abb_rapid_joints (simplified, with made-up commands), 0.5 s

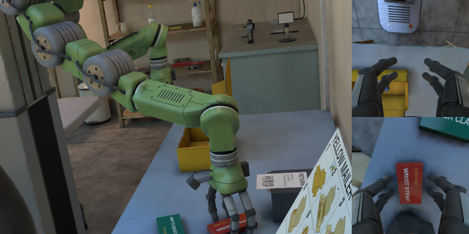R joints 24 34 21 26 29 -96 -119, 580 -418 15, 0 0 -100, -56 83 0, 76, tips 18 -46 147, 18 46 147, -18 46 147, -18 -45 146. L joints -15 -47 58 99 56 -143 -16, 316 133 113, 0 0 -100, -3 100 0, 57, tips 18 36 146, 18 -36 146, -18 -36 146, -18 36 146. Torso joints 758. Base. Camera 738 -1394 594, -24 92 -30, 97 20 -13
T_ROB_R: MoveAbsJ [23.8,33.5,20.8,25.9,29.1,-96.1,-118.7], v10, fine, tool0;
T_ROB_R: g_MoveTo 75.9;
T_ROB_R: Set_thumb [18.4,-46.2,146.8];
T_ROB_R: Set_index [18.4,45.7,146.6];
T_ROB_R: Set_middle [-18.4,46.0,146.7];
T_ROB_R: Set_ring [-18.4,-45.5,146.4];
T_ROB_L: MoveAbsJ [-15.4,-47.0,58.1,99.4,56.3,-143.2,-16.3], v10, fine, tool0;
T_ROB_L: g_MoveTo 56.6;
T_ROB_L: Set_thumb [18.4,36.3,146.4];
T_ROB_L: Set_index [18.4,-36.3,146.3];
T_ROB_L: Set_middle [-18.4,-36.4,146.2];
T_ROB_L: Set_ring [-18.4,36.3,146.3];
Set_torso [758.1];
Set_base [0.0,0.0,0.0];

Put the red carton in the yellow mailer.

T_ROB_R: MoveAbsJ [23.7,33.5,20.8,25.9,29.0,-96.0,-118.6], v10, fine, tool0;
T_ROB_R: g_MoveTo 63.2;
T_ROB_R: Set_thumb [18.4,-38.8,146.8];
T_ROB_R: Set_index [18.4,38.7,146.6];
T_ROB_R: Set_middle [-18.4,39.3,146.6];
T_ROB_R: Set_ring [-18.4,-38.5,146.4];
T_ROB_L: g_MoveTo 57.0;
T_ROB_L: Set_index [18.4,-36.6,146.3];
T_ROB_L: Set_ring [-18.4,36.6,146.4];
Set_base [-0.2,-0.1,0.0];
